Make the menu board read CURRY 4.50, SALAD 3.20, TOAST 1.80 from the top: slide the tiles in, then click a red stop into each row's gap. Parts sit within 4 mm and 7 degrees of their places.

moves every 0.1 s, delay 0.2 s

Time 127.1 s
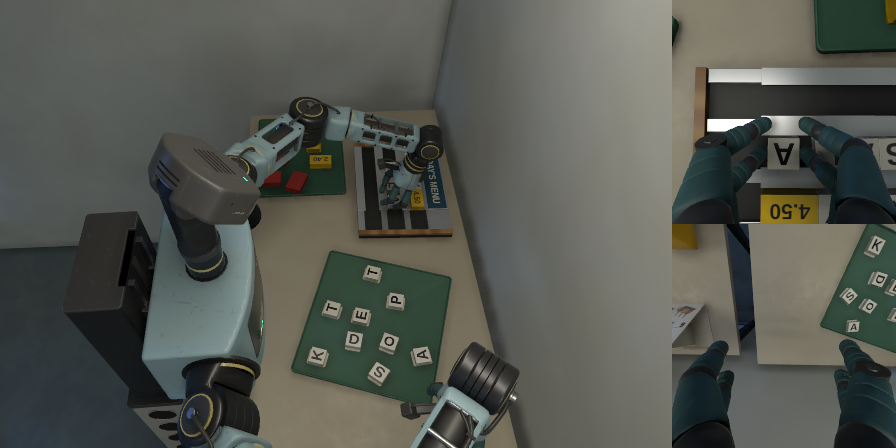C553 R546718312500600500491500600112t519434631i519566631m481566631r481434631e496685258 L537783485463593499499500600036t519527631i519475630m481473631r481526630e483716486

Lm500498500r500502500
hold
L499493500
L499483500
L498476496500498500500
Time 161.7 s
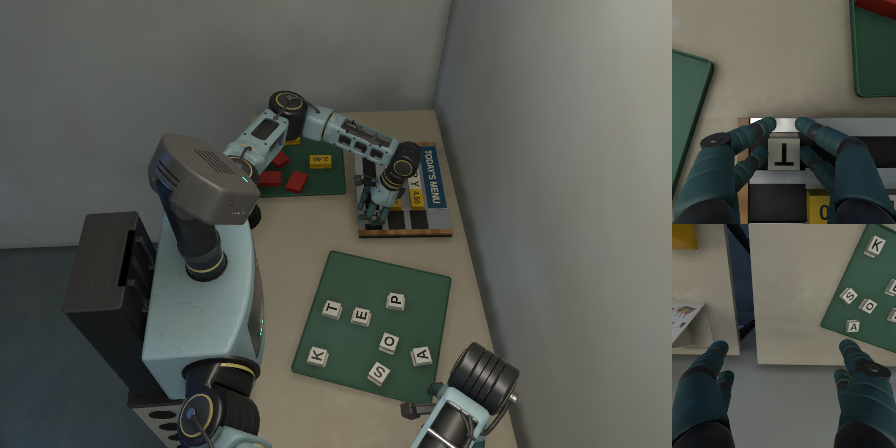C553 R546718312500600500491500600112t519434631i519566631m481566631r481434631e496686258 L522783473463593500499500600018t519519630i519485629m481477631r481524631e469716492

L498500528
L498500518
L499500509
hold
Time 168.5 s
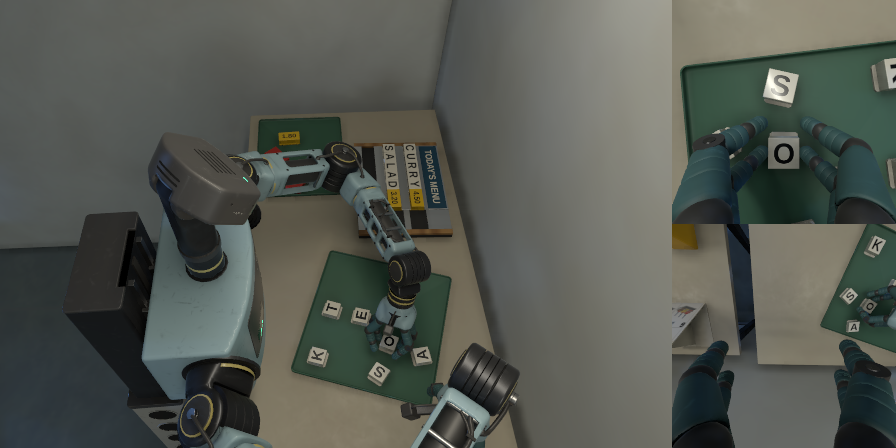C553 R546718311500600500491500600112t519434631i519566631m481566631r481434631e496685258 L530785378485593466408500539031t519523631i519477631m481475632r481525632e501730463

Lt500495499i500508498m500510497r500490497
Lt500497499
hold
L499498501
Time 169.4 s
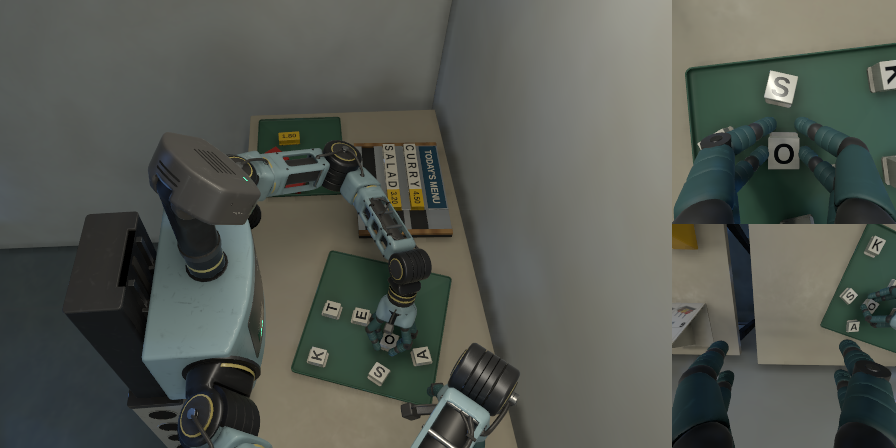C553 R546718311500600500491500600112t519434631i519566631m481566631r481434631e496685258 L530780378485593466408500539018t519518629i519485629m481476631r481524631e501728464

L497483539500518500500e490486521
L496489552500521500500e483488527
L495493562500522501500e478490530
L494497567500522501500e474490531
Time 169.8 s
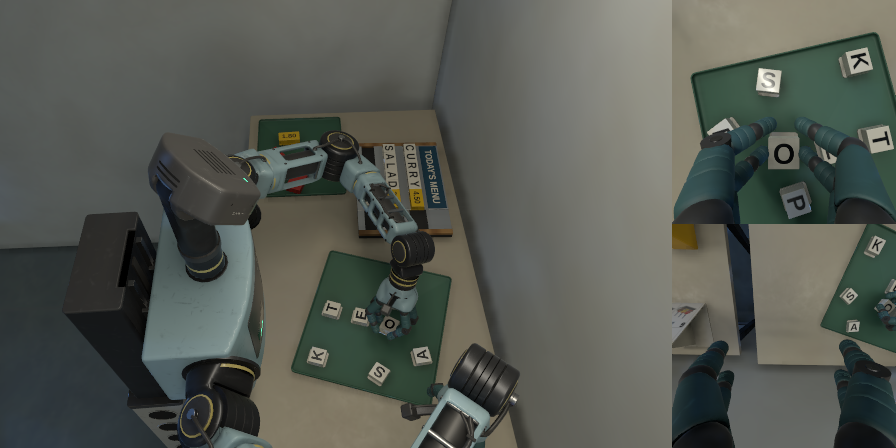C553 R546718311500600500491500600112t519434631i519566631m481566631r481434631e496685258 L529774387481593468415501553018t519518629i519485629m481476631r481524631e498723471

L494499569500522501500
L494500569500522501500
L494500569501522500500
L494500569501522500500
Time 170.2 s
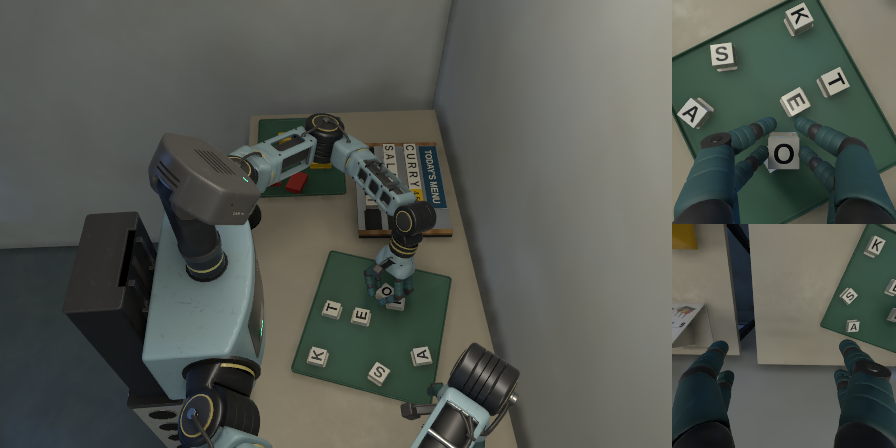C553 R546718312500600500491500600112t519434631i519566631m481566631r481434631e496685258 L527773413472593474434501575018t519518629i519485629m481476631r481524631e488720481

L494500569501522500500
L494500569501523501500
L494500569501523501500
L494502569501523500500
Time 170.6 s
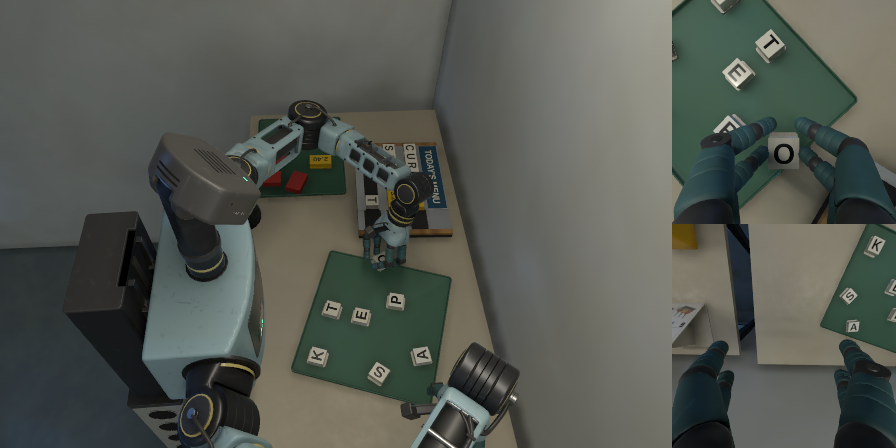C553 R546718312500600500491500600112t519434631i519566631m481566631r481434631e496685258 L525773436467593482455501589018t519518629i519485629m481476631r481524631e479717488

L493504568501522500500
L494506561501522500500
L495508552501521500500
L496510538502518500500e494495503
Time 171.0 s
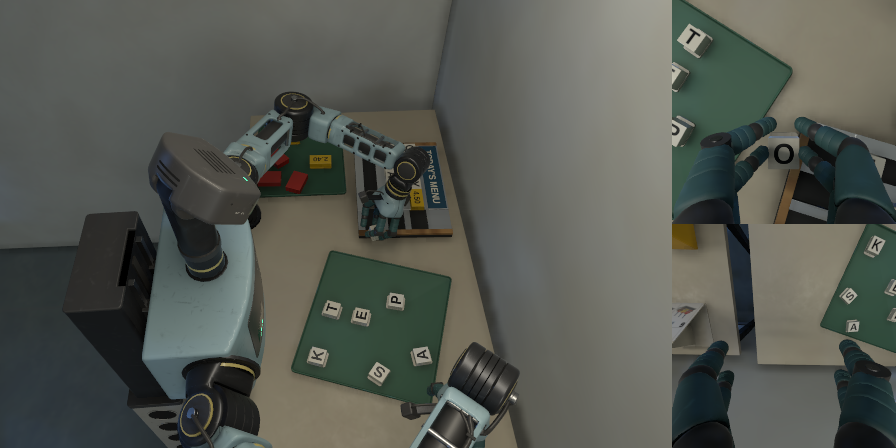C553 R546718312500600500491500600112t519434631i519566631m481566631r481434631e496685258 L523774457464593490476501597018t519518629i519485629m481476631r481524631e472715492

L497510526502514500500e499496501
L498507515e501498500
hold
hold
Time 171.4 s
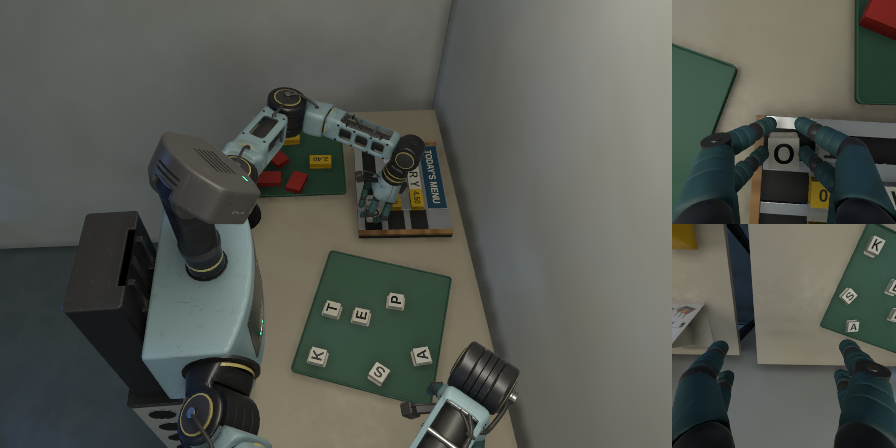C553 R546718312500600500491500600112t519434631i519566631m481566631r481434631e496685258 L522777469463593498496500600018t519518629i519485629m481476631r481524631e470714492

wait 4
L499499499
hold
hold
L499500499
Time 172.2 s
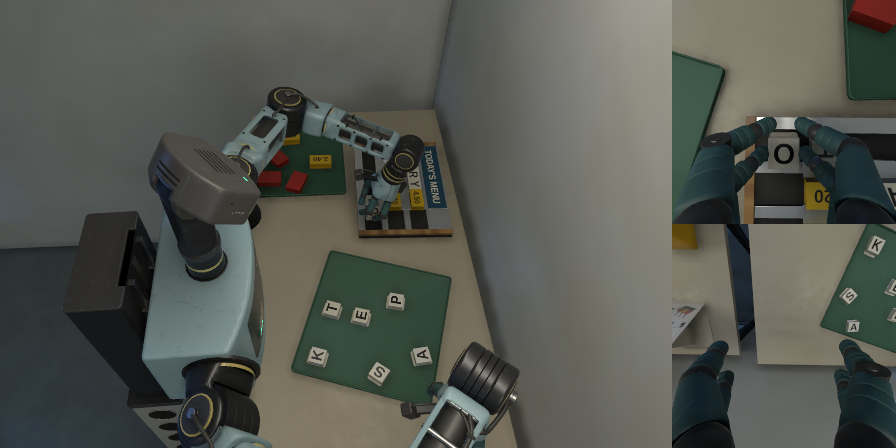C553 R546718312500600500491500600112t519434631i519566631m481566631r481434631e496685258 L522777470463593499498500600018t519518629i519485629m481476631r481524631e470714492

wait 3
L498504499500501500500
L498509499500502500500
L498512500
L499512500
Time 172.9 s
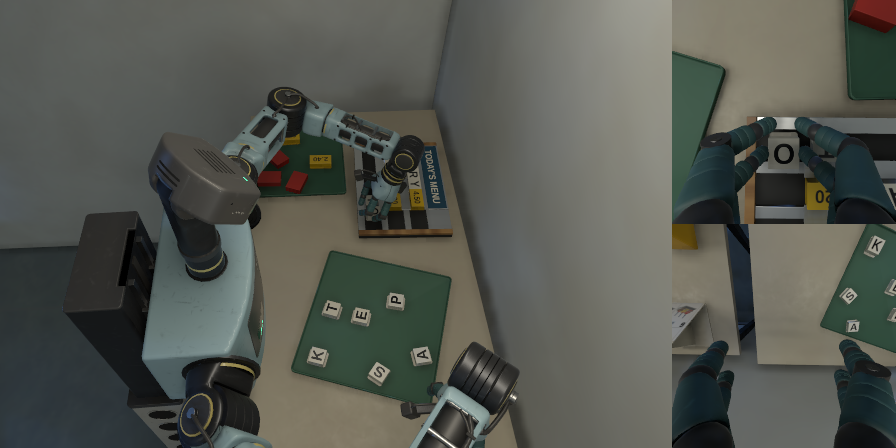C553 R546718312500600500491500600112t519434631i519566631m481566631r481434631e496685258 L522778470463593500498500600018t519518629i519485629m481476631r481524631e470714492

L499509500
L499507500
hold
hold
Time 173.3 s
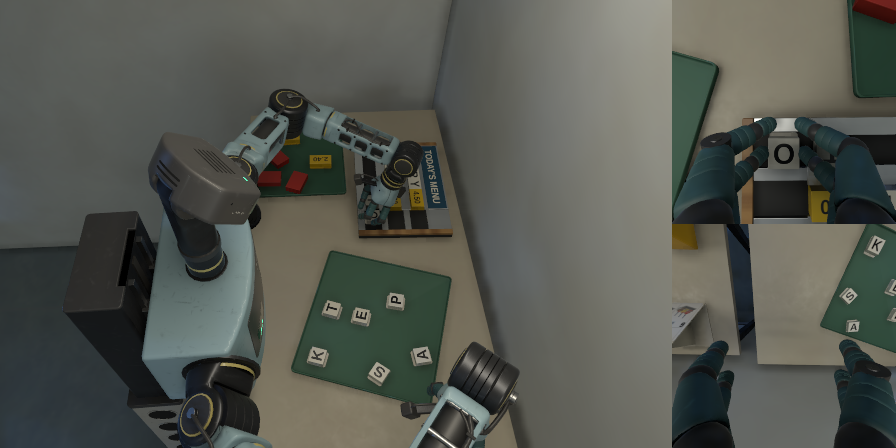C553 R546718312500600500491500600112t519434631i519566631m481566631r481434631e496685258 L522782470462593500499500600018t519518629i519485629m481476631r481524631e471715492

hold
L499500505
L499500513
L499500524
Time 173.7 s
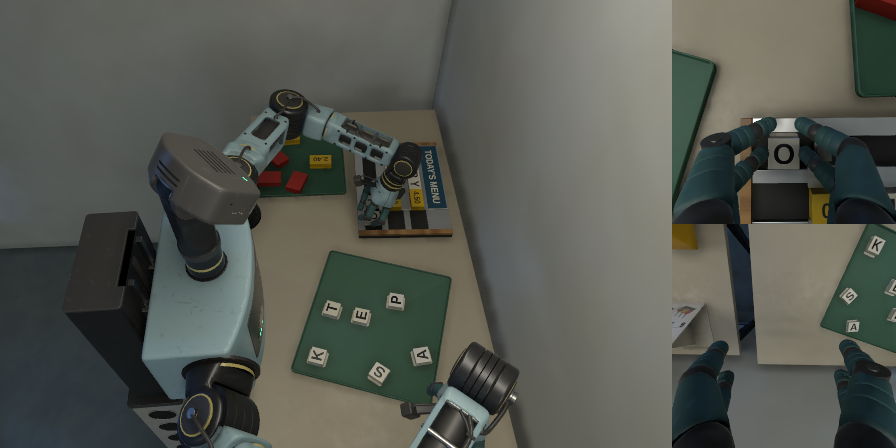C553 R546718312500600500491500600112t519434631i519566631m481566631r481434631e496685258 L522783470463593500499500600018t519518629i519485629m481476631r481524631e470716492

L499500531
L499500533
L499500528
L499500518
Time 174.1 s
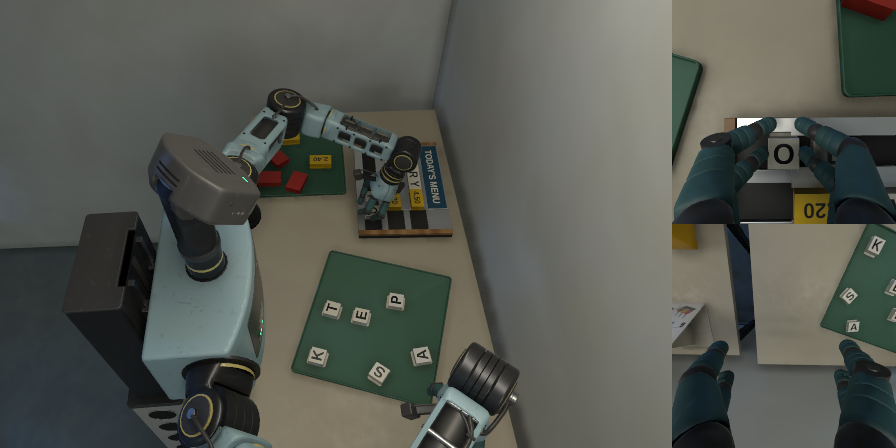C553 R546718312500600500491500600112t519434631i519566631m481566631r481434631e496685258 L522783480463593500499500600018t519518629i519485629m481476631r481523631e469715493

hold
L499500502
hold
hold
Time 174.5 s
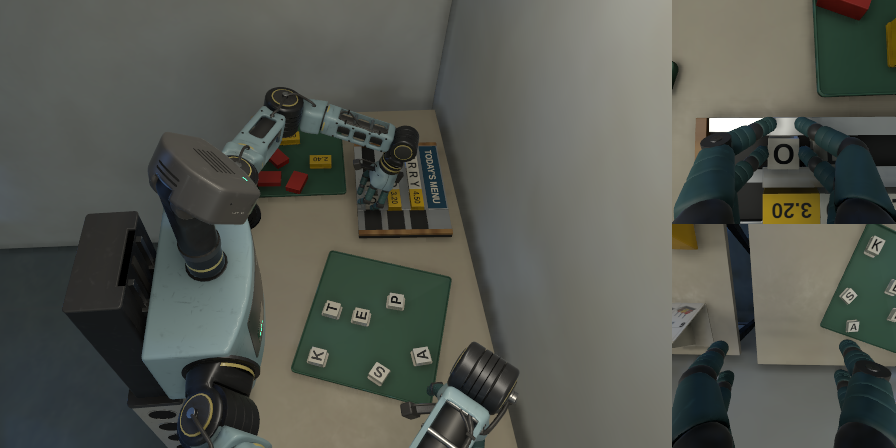C553 R546718312500600500491500600112t519434631i519566631m481566631r481434631e496685258 L522783484463593500499500600018t519518629i519485629m481476631r481523631e468715493

Lt500501500i500499500m500508498r500492498
Lt500505501i500493501m500503499r500498499
Lt500510501i500487502m500496500r500504500
Lt500510501i500487502m500494500r500506500
Lt500507501m500494500r500507500
L499499500m500496500r500504500
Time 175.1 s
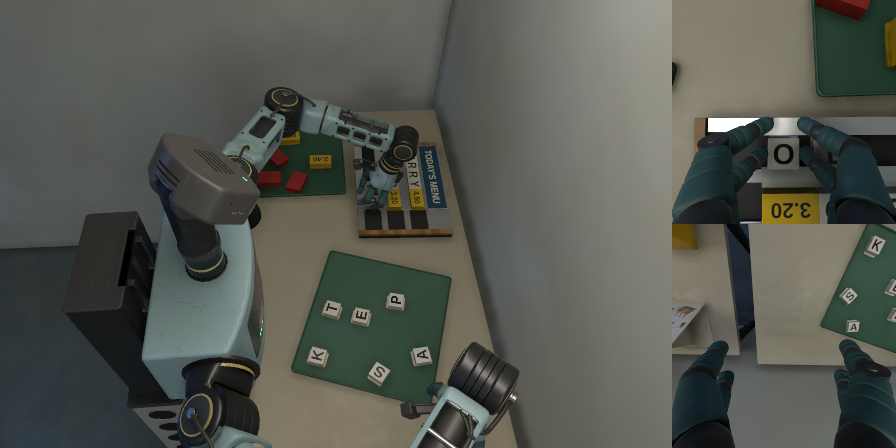C553 R546718312500600500491500600112t519434631i519566631m481566631r481434631e496685258 L522783484463593500499500600032t519525630i519477630m481474631r481525631e468715493

Lm500499500
hold
L499493499i500499500
L499483499
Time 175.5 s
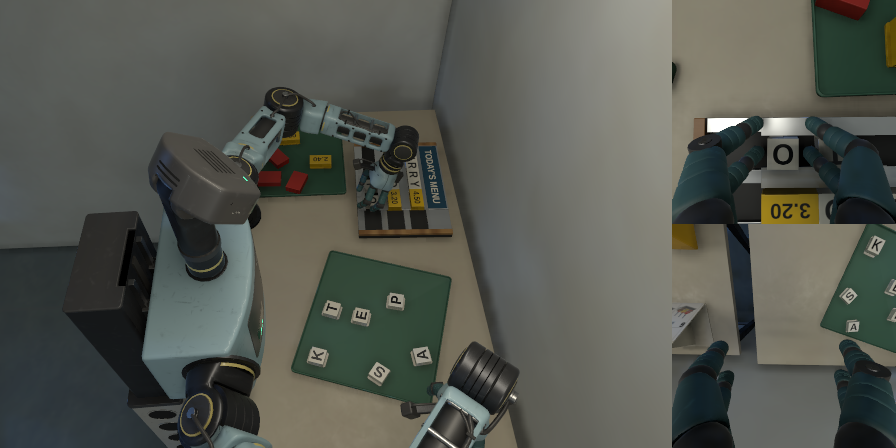C553 R546718312500600500491500600112t519434631i519566631m481566631r481434631e496685258 L522783485463593500499500600043t519530631i519471631m481470631r481530631e468715493

L500477495
L501477490500499500500
L503482479
L505486468500498500500
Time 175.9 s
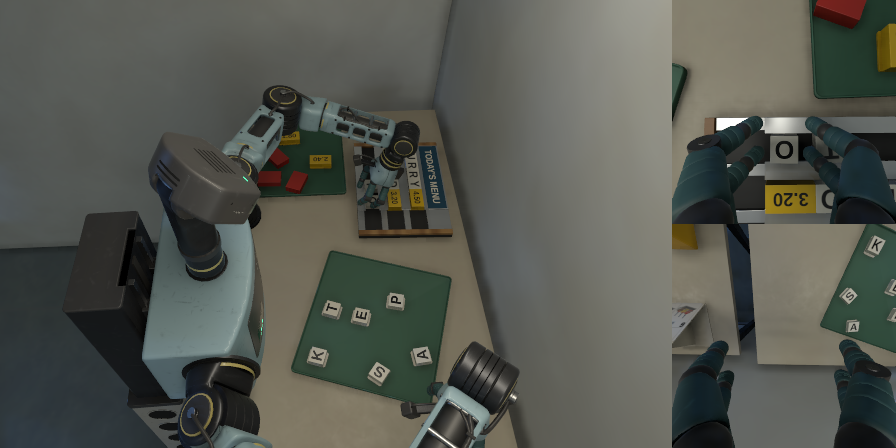C553 R546718312500600500491500600112t519434631i519566631m481566631r481434631e496685258 L522777483463593500499500600044t519530631i519470631m481470631r481530631e467713493

L508491455500498501500
L510494444
L512496437499498500500e530506486
L512498434499497500500e533505483
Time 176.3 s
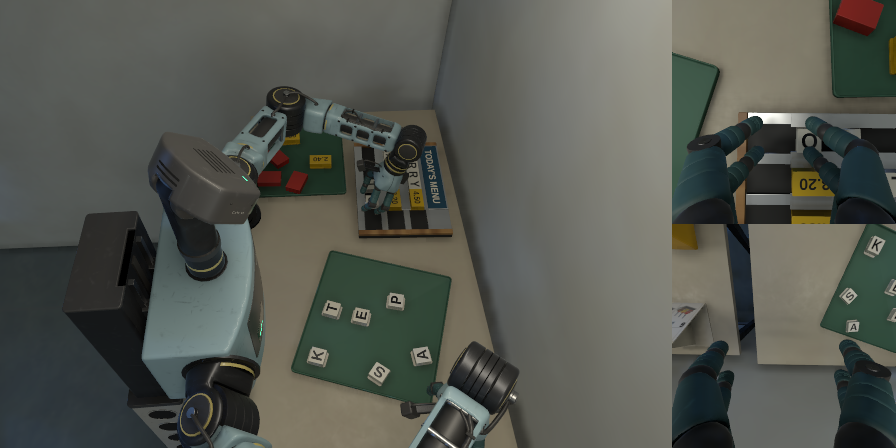C553 R546718312500600500491500600112t519434631i519566631m481566631r481434631e496685258 L525773467462593500497499600044t519530631i519470631m481470631r481530631e472714491

L512499433
L512500433500497500500
L513499433
L513499433499497500500
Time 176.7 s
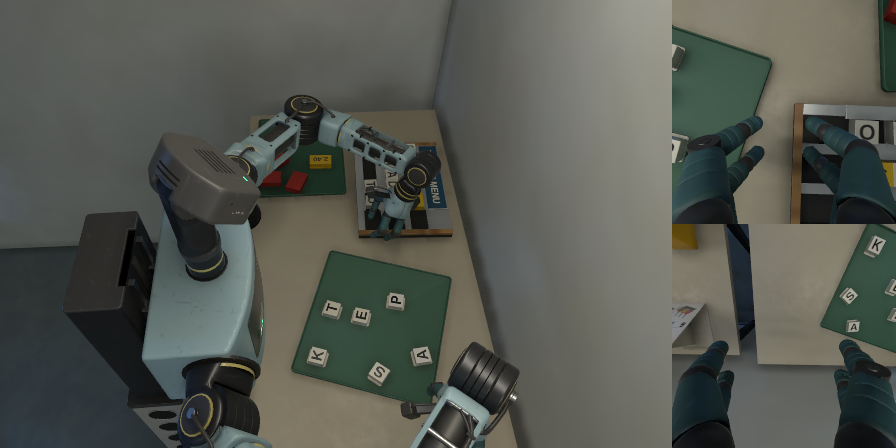C553 R546718312500600500491500600112t519434631i519566631m481566631r481434631e496685258 L530773448462593499494499600044t519530631i519470631m481470631r481530631e483717485

L513499433
L512500434499497499500
L512500434e533506460
L512500434499497499500e532503457
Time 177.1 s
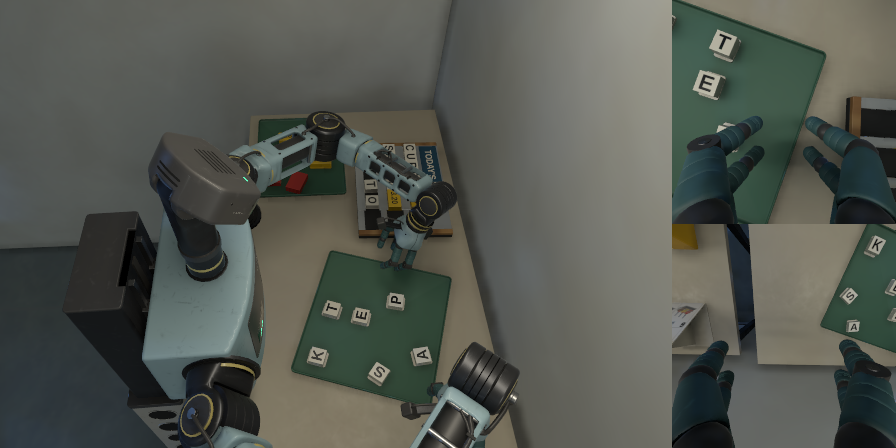C553 R546718312500600500491500600112t519434631i519566631m481566631r481434631e496685258 L535773425462592497492499600044t519530631i519470631m481470631r481530631e496720474

L513500434
L513500434499497499500
L512501433499497499500
L512502433
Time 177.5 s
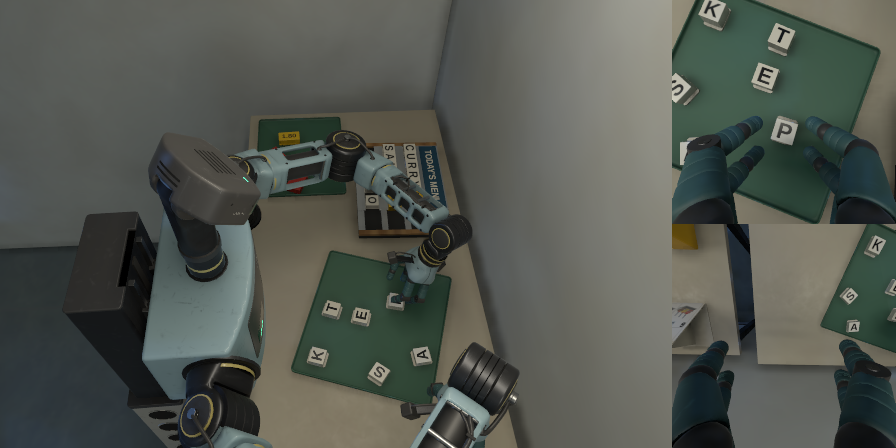C553 R546718311500600500491500600112t519434631i519566631m481566631r481434631e496685258 L540773399462592496488499599044t519530631i519470631m481470631r481530631e506721459

L511504438500497499500
L511506446
L508508458500498499500
L506509470499498499500
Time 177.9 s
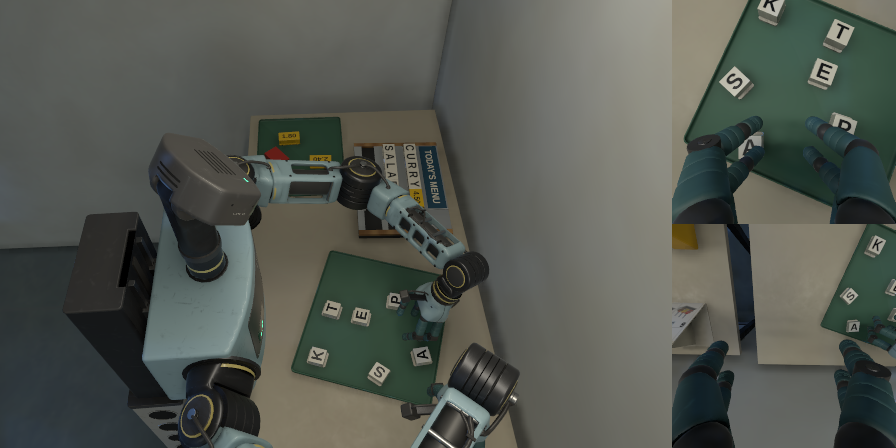C553 R546718311500600500491500600112t519434631i519566631m481566631r481434631e496685258 L544774380462592496486499599044t519530631i519470631m481470631r481530631e513722440

L503507482
hold
hold
hold
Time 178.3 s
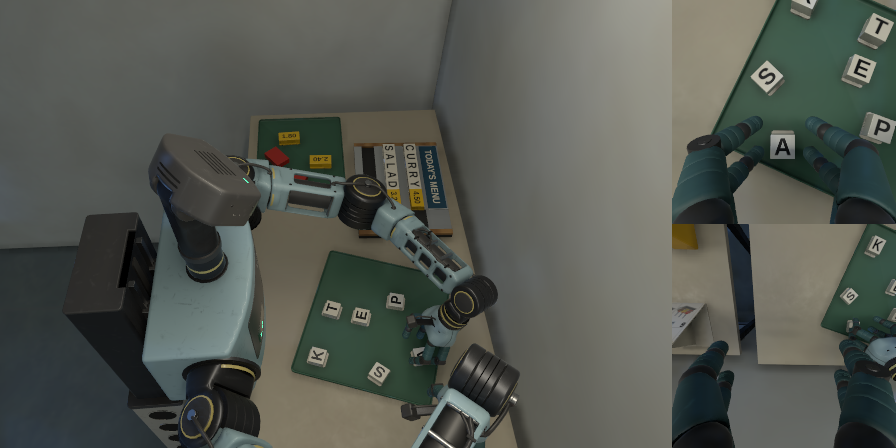C553 R546718311500600500491500600112t519434631i519566631m481566631r481434631e496685258 L546777372462592494484499599044t519530631i519470631m481470631r481530631e513723431

L499500501
hold
L499501501
L499507502
L499514502
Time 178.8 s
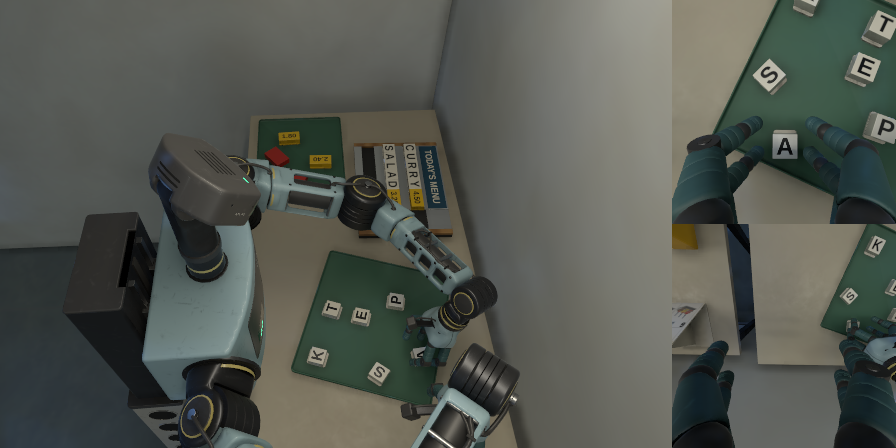C553 R546718311500600500491500600112t519434631i519566631m481566631r481434631e496685258 L546777372463593494484500599044t519530631i519470631m481470631r481530631e513723431

L499519502e499504497
L499520501
L499515501
L499511501
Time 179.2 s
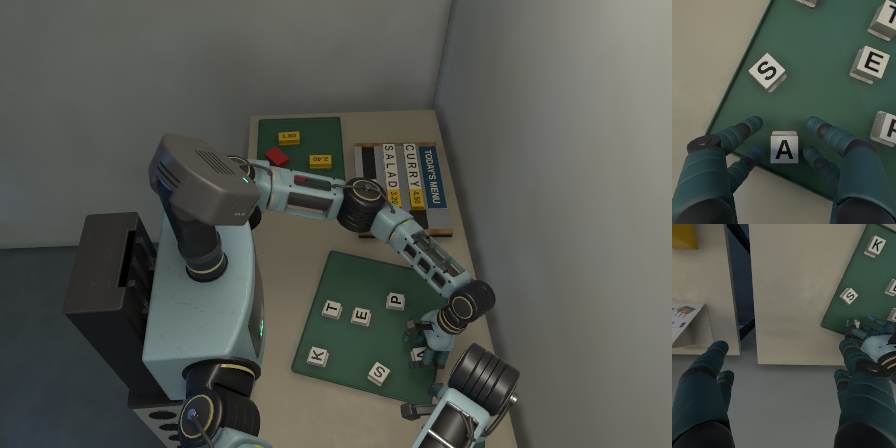C553 R546718311500600500491500600112t519434631i519566631m481566631r481434631e496686258 L546783372462593494484500599044t519530631i519470631m481470631r481530631e513724430

hold
hold
hold
hold
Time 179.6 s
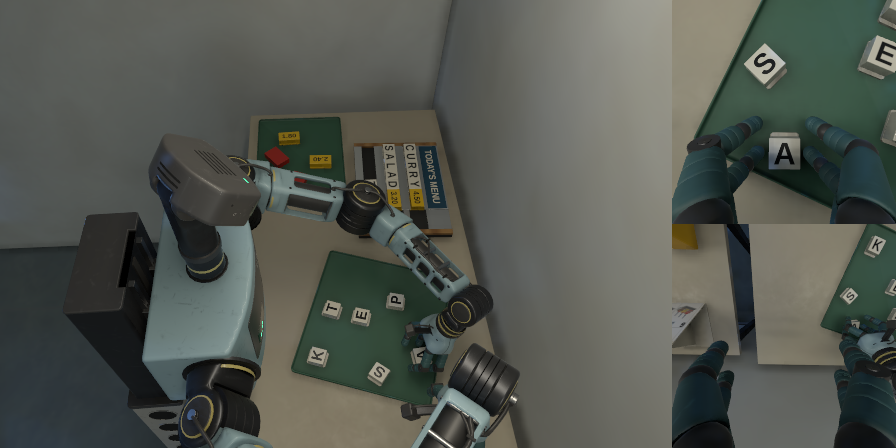C553 R546718311500600500491500600112t519434631i519566631m481566631r481434631e496686258 L546785372463593494484500599044t519530631i519470631m481470631r481530631e513725430

hold
hold
L499499502
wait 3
Lt500495500i500505500m500505500r500496500
hold
Lt500495500r500496500
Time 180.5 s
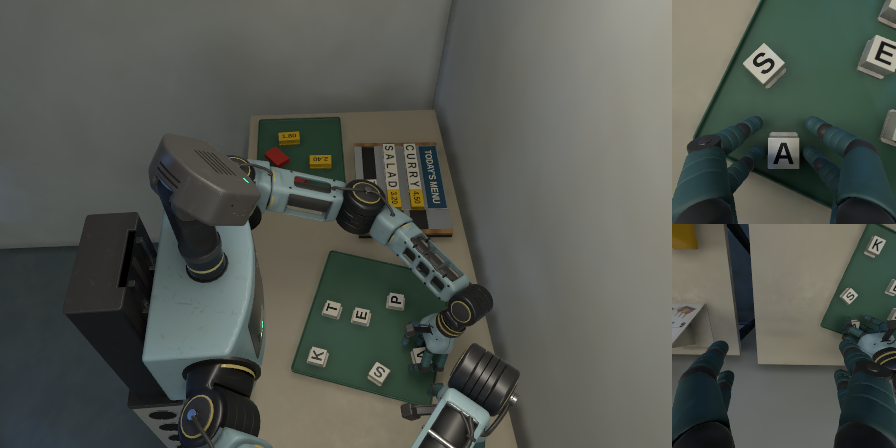C553 R546718311500600500491500600112t519434631i519566631m481566631r481434631e496686258 L546785372463593494484500599042t519529631i519471631m481471631r481529631e513725430

Lt500495500i500505500m500505500r500496500
Li500505500m500505500r500496500
Lr500496500
Lt500498499i500503499m500503499
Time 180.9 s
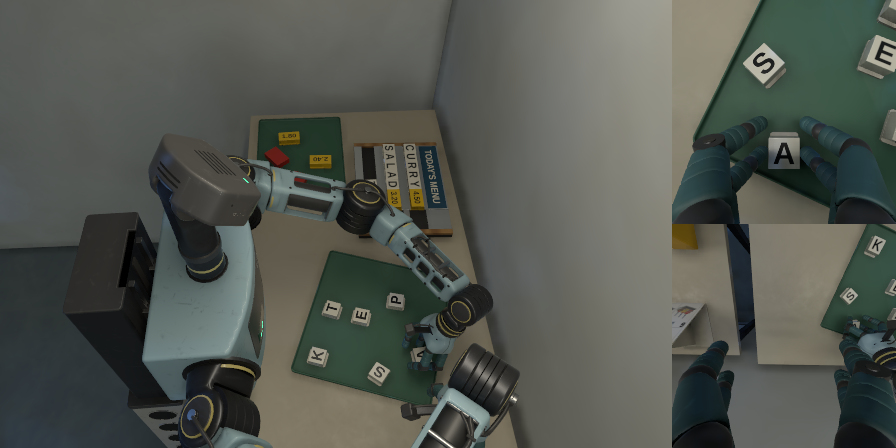C553 R546718311500600500491500600112t519434631i519566631m481566631r481434631e496686258 L546785372463593494484500599028t519522631i519478631m481476631r481525631e513725430

Lt500495498i500507498m500508498r500492498
L498498501t500495498i500507497m500510497r500490497
L498489501i500506498
L499479502500499500500r500491498
L498473507500492500500i500501500
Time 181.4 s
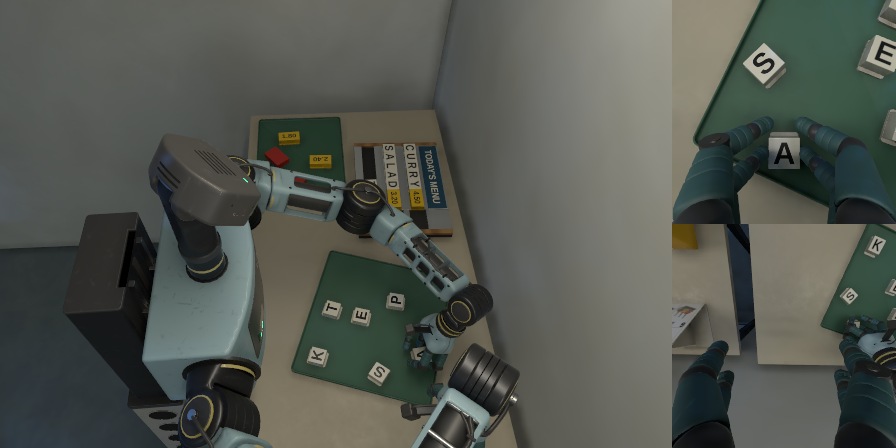C553 R546718311500600500491500600112t519434631i519566631m481566631r481434631e496686258 L546785372463593494484500599016t519517629i519485629m481477631r481524631e513725430

L497473514500484500500
L495478526500472500500t500505502i500493502m500503500r500496500
L493483536500462500500
L491489547499456501500i500494502m500504500r500494500e478504570
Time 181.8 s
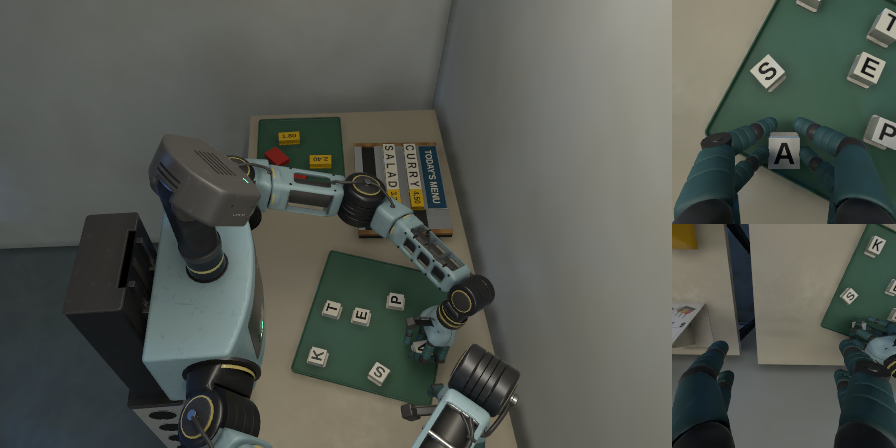C553 R546718311500600500491500600112t519434631i519566631m481566631r481434631e496686258 L546777375464593490473500596015t519517629i519485629m481477631r481524631e513723439

L490493554499454501500e469503573
L489496559499453501500i500499501m500506500r500493500e461501572
L488499560500453501500m500507499r500493499e456498566
L488500560500453501500r500493499e450496561
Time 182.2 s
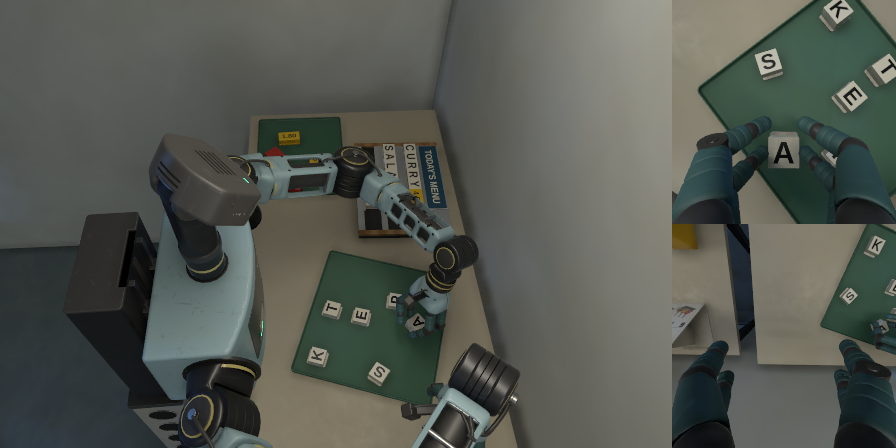C553 R546718311500600500491500600112t519434631i519566631m481566631r481434631e496685258 L543773390474593474430501571026t519521631i519479631m481475632r481524632e503724463

L488500559500454501500m500508498r500492498
L489500559500454501500m500509498
L489499559500454501500r500491498
L489499559500454501500m500510497r500491497
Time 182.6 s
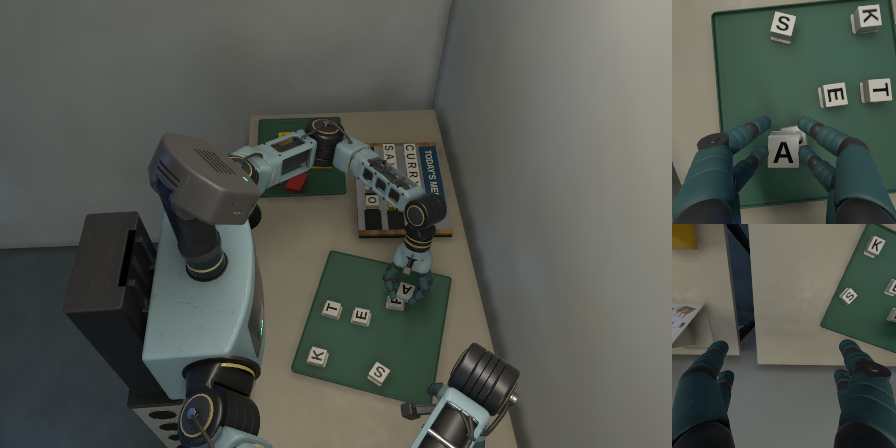C553 R546718312500600500491500600112t519434631i519566631m481566631r481434631e496685258 L540773410492593464403501523027t519521631i519479631m481476632r481524632e485722483

L488500558500454501500
L488500557500454500500m500511497r500490497
L489500557500454500500m500511497
L489499557500454500500r500489497
